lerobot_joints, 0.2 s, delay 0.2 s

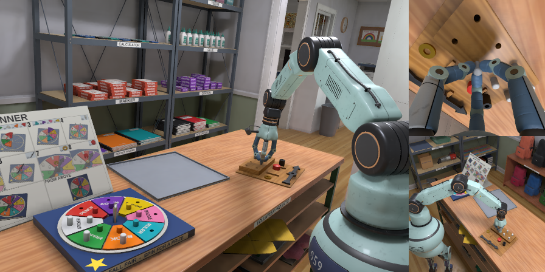R joints 91 56 74 10 50 16, -21 -627 54, 4 -2 -100, -41 -91 0, 8, tips 0 -11 146, 11 6 146, -11 6 146. Torso joints 306. Base. Camera 570 582 502, -26 -93 -27, -97 24 10
{"j1.pos": 91.4, "j2.pos": 55.7, "j3.pos": 73.7, "j4.pos": 10.5, "j5.pos": 50.2, "j6.pos": 16.3, "grip.pos": 6, "thumb_x.pos": 0.0, "thumb_y.pos": -11.0, "thumb_z.pos": 145.8, "index_x.pos": 11.4, "index_y.pos": 6.3, "index_z.pos": 145.8, "middle_x.pos": -10.8, "middle_y.pos": 6.3, "middle_z.pos": 146.0, "t1.pos": 305.6, "forward.pos": 0.0, "left.pos": 0.0, "turn_left.pos": 0.0}

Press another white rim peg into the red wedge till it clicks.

{"j1.pos": 90.1, "j2.pos": 51.3, "j3.pos": 76.4, "j4.pos": 10.2, "j5.pos": 51.6, "j6.pos": 18.1, "grip.pos": 0, "thumb_x.pos": 0.0, "thumb_y.pos": 2.6, "thumb_z.pos": 138.1, "index_x.pos": -6.4, "index_y.pos": -3.5, "index_z.pos": 135.0, "middle_x.pos": 7.1, "middle_y.pos": -3.9, "middle_z.pos": 134.2, "t1.pos": 305.6, "forward.pos": 0.0, "left.pos": 0.0, "turn_left.pos": 0.0}
